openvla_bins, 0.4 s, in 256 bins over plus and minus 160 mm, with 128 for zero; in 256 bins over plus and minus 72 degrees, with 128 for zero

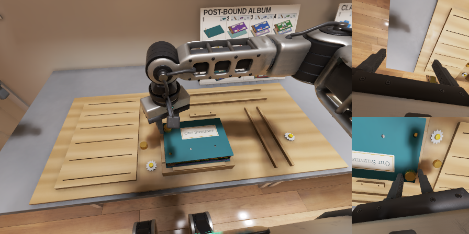R -24 28 446, 0 61 79, -90 35 -27, 34. L -480 -52 358, 0 62 78, 99 -9 7, 110. Base. Head -7 52. Camera 464, 0 -62 -79

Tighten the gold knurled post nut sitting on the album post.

128 128 127 128 93 83 29 128 128 128 128 128 128 255 128 128 128 128 128
